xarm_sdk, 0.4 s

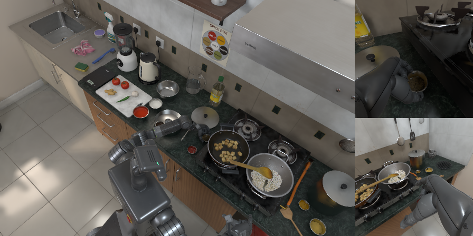R 300 -343 354, 40 58 -71, 82 -57 0, 72, tips 15 -12 123, 15 105 124, 6 44 75, -10 40 66, -22 39 60. L 614 189 26, 8 -56 -82, -99 -14 0, 36, tips 15 -12 124, 15 -81 126, 6 -44 69, -10 -41 61, -22 -40 55. Base. Camera -150 -412 1499, 38 46 -80, 81 -58 5
right.set_servo_cartesian([300.1, -342.9, 353.7, 179.8, -44.8, 55.4])
right.set_gripper_position(636)
right.move_thumb(15.1, -12.3, 123.0)
right.move_index(14.9, 105.4, 123.6)
right.move_middle(6.0, 43.6, 74.8)
right.move_ring(-9.8, 39.9, 66.0)
right.move_little(-21.6, 39.4, 59.8)
left.set_servo_cartesian([613.7, 188.9, 26.4, 179.7, -34.5, -81.7])
left.set_gripper_position(316)
left.move_thumb(15.0, -11.7, 124.4)
left.move_index(14.6, -80.8, 125.5)
left.move_middle(6.1, -44.0, 68.7)
left.move_ring(-9.7, -41.0, 61.4)
left.move_little(-21.6, -40.4, 55.4)
base.move(0.0, 0.0, 0.0)

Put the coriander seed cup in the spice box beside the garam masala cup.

right.set_servo_cartesian([300.3, -343.0, 353.6, 179.7, -44.8, 55.5])
right.set_gripper_position(639)
right.move_thumb(14.9, -12.0, 123.1)
right.move_index(14.8, 105.7, 124.2)
right.move_middle(6.3, 44.0, 75.2)
right.move_ring(-9.7, 40.7, 66.5)
right.move_little(-21.4, 39.4, 59.8)
left.set_servo_cartesian([598.7, 212.5, 26.6, 179.8, -21.0, -81.6])
left.set_gripper_position(183)
left.move_thumb(15.2, -15.9, 124.3)
left.move_index(14.9, -76.8, 125.4)
left.move_middle(6.1, -43.9, 69.2)
left.move_ring(-9.8, -40.7, 62.0)
left.move_little(-21.0, -39.8, 55.6)
base.move(0.1, 0.0, 0.0)
